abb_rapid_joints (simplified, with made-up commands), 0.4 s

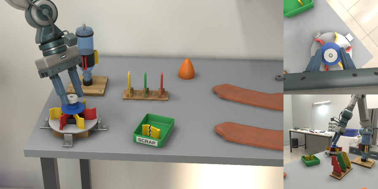R joints 46 13 43 127 -47 30 -112, 499 -96 99, 33 -24 -91, -57 -82 1, 41. Torso joints 376. Camera 751 -1093 678, -6 87 -49, 100 7 0
MoveAbsJ [45.9,13.1,43.3,127.4,-46.5,29.5,-112.1], v10, fine, tool0;
g_MoveTo 41.0;
Set_torso [376.0];

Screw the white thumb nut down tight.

MoveAbsJ [52.0,21.1,49.8,117.3,-29.7,45.2,-130.3], v150, fine, tool0;
